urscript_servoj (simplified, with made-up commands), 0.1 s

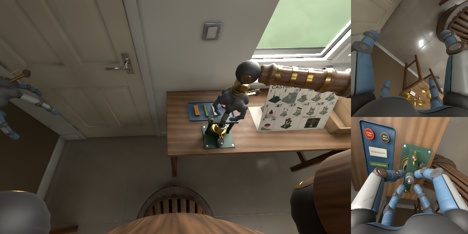R joints 65 87 -106 129 78 -79 -82, 515 -282 200, 0 0 -100, -84 55 0, 44, tips 0 -32 179, 32 0 179, 0 32 179, -31 0 178. L joints -90 -66 109 111 73 -115 103, 500 609 315, 0 0 -100, 0 -100 0, 195, tips 0 110 179, 110 0 179, 0 -110 179, -110 0 179. Torso joints 383. Base. Camera 104 -2 854, 54 -3 -84, -5 -100 0
right: servoj([1.1430, 1.5210, -1.8470, 2.2439, 1.3556, -1.3869, -1.4329])
right: rq_move(198)
right: set_thumb([0.000, -0.032, 0.179])
right: set_index([0.032, 0.000, 0.179])
right: set_middle([0.000, 0.032, 0.179])
right: set_ring([-0.031, 0.000, 0.178])
left: servoj([-1.5710, -1.1567, 1.9102, 1.9404, 1.2735, -2.0137, 1.8015])
left: rq_move(0)
left: set_thumb([0.000, 0.110, 0.179])
left: set_index([0.110, 0.000, 0.179])
left: set_middle([0.000, -0.110, 0.179])
left: set_ring([-0.110, 0.000, 0.179])
set_torso([0.383])
set_base([0.000, 0.000, 0.0000])

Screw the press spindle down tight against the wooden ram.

right: servoj([1.1445, 1.5149, -1.8564, 2.2398, 1.3470, -1.3805, -1.4613])
right: set_thumb([0.000, -0.032, 0.178])
right: set_ring([-0.032, 0.000, 0.179])
set_base([0.000, 0.000, 0.0001])
